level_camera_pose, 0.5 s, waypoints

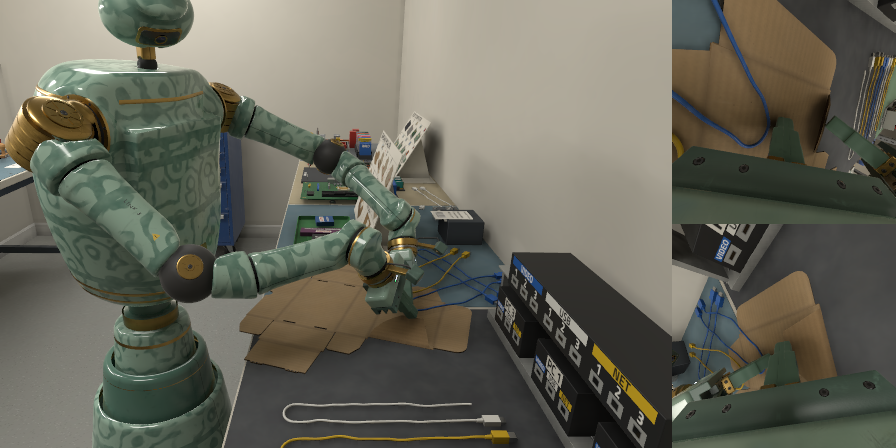R 157 488 849, 55 79 27, -30 48 -82, 0. L 166 521 918, 6 78 -62, -27 -59 -76, 0. Base. Camera 1340, 1 34 94, 100 -2 0
R539622462555579527470548418000 L542630480506578438473441424000 B500500500

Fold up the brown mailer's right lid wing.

R532611458538591518466532412061 L541632479506578438474442423000
